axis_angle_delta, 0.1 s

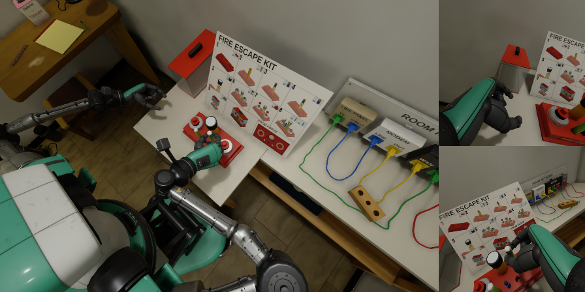R 478 -6 177, 56 56 -61, 71 -71 0, 3, tips 15 33 124, 16 58 126, 7 45 62, -10 43 56, -22 41 51. L 475 293 95, 30 -73 -61, -92 -38 -1, 28, tips 15 -17 124, 15 -76 125, 6 -43 74, -10 -40 66, -21 -39 59. Base. Camera 369 -243 754, 16 31 -94, 66 -74 -13

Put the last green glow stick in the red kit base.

right position: -0.7 1.8 -2.8; rotation: 0.00 0.00 1.00 2.5; gripper: 0.0; thumb: 0.1 0.8 -0.2; index: 0.1 -0.8 -0.3; middle: 0.0 0.0 0.0; ring: 0.0 0.0 0.0; little: 0.0 0.0 0.0
left position: 0.0 0.0 0.0; gripper: 2.8; thumb: 0.0 -0.1 0.0; index: 0.0 -0.1 0.0; middle: 0.0 0.0 0.1; ring: 0.0 0.1 0.0; little: 0.0 0.0 0.0
base: 0.0 0.0 0.0
